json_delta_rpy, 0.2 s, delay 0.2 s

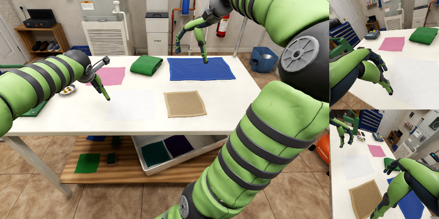R 400 -589 933, 0 0 -100, 100 0 0, 118, tips 15 -28 141, 23 110 144, 6 110 144. L 625 -288 783, -4 -27 -96, -99 13 0, 53, tips 15 -6 146, 23 -74 144, 6 -75 143. Camera 30 -61 1235, 51 -52 -69, -71 -70 0

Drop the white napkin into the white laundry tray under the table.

{"left": {"position": {"x": 1.1, "y": -25.4, "z": -20.5}, "rotation": {"roll": -1.5, "pitch": 0.1, "yaw": -0.6}, "grip": 0.48}}
